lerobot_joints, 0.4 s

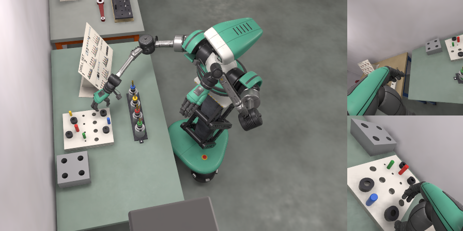R joints 75 52 -73 75 -125 61 -139, 642 -350 118, -1 -1 -100, 97 -23 -1, 52, tips 15 13 124, 24 80 125, 6 80 125, -10 40 66, -21 39 59. L joints 119 37 -57 92 81 -115 50, 438 154 539, 0 0 -100, -100 0 0, 96, tips 15 12 123, 21 -106 124, 4 -106 125, -13 -107 122, -28 -104 102. Torso joints 313. Base. Camera 1145 668 1834, -40 -34 -85, -74 67 8
{"right_j1.pos": 75.4, "right_j2.pos": 51.9, "right_j3.pos": -72.9, "right_j4.pos": 75.1, "right_j5.pos": -124.8, "right_j6.pos": 60.8, "right_j7.pos": -138.8, "right_grip.pos": 54, "right_thumb_x.pos": 14.9, "right_thumb_y.pos": 13.3, "right_thumb_z.pos": 124.5, "right_index_x.pos": 23.6, "right_index_y.pos": 79.8, "right_index_z.pos": 124.9, "right_middle_x.pos": 6.2, "right_middle_y.pos": 80.3, "right_middle_z.pos": 125.2, "right_ring_x.pos": -10.2, "right_ring_y.pos": 40.2, "right_ring_z.pos": 65.7, "right_little_x.pos": -21.3, "right_little_y.pos": 39.3, "right_little_z.pos": 59.3, "left_j1.pos": 118.8, "left_j2.pos": 37.2, "left_j3.pos": -57.3, "left_j4.pos": 91.9, "left_j5.pos": 80.7, "left_j6.pos": -115.4, "left_j7.pos": 49.9, "left_grip.pos": 100, "left_thumb_x.pos": 15.0, "left_thumb_y.pos": 12.0, "left_thumb_z.pos": 123.1, "left_index_x.pos": 21.1, "left_index_y.pos": -105.7, "left_index_z.pos": 124.2, "left_middle_x.pos": 4.0, "left_middle_y.pos": -106.2, "left_middle_z.pos": 125.3, "left_ring_x.pos": -12.5, "left_ring_y.pos": -106.9, "left_ring_z.pos": 121.5, "left_little_x.pos": -28.1, "left_little_y.pos": -104.4, "left_little_z.pos": 102.2, "t1.pos": 313.2, "forward.pos": 0.0, "left.pos": 0.0, "turn_left.pos": 0.0}

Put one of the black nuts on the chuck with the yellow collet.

{"right_j1.pos": 74.1, "right_j2.pos": 51.7, "right_j3.pos": -73.4, "right_j4.pos": 74.5, "right_j5.pos": -125.7, "right_j6.pos": 58.9, "right_j7.pos": -138.2, "right_grip.pos": 54, "right_thumb_x.pos": 15.0, "right_thumb_y.pos": 12.9, "right_thumb_z.pos": 124.4, "right_index_x.pos": 23.6, "right_index_y.pos": 79.2, "right_index_z.pos": 124.9, "right_middle_x.pos": 6.2, "right_middle_y.pos": 80.7, "right_middle_z.pos": 125.2, "right_ring_x.pos": -10.2, "right_ring_y.pos": 40.2, "right_ring_z.pos": 65.8, "right_little_x.pos": -21.7, "right_little_y.pos": 39.1, "right_little_z.pos": 59.3, "left_j1.pos": 118.8, "left_j2.pos": 37.2, "left_j3.pos": -57.3, "left_j4.pos": 91.8, "left_j5.pos": 80.7, "left_j6.pos": -115.4, "left_j7.pos": 49.9, "left_grip.pos": 100, "left_thumb_x.pos": 15.0, "left_thumb_y.pos": 12.0, "left_thumb_z.pos": 123.1, "left_index_x.pos": 21.1, "left_index_y.pos": -105.7, "left_index_z.pos": 124.2, "left_middle_x.pos": 4.0, "left_middle_y.pos": -106.2, "left_middle_z.pos": 125.3, "left_ring_x.pos": -12.5, "left_ring_y.pos": -106.9, "left_ring_z.pos": 121.5, "left_little_x.pos": -28.1, "left_little_y.pos": -104.4, "left_little_z.pos": 102.2, "t1.pos": 313.2, "forward.pos": -0.1, "left.pos": 0.1, "turn_left.pos": 0.0}
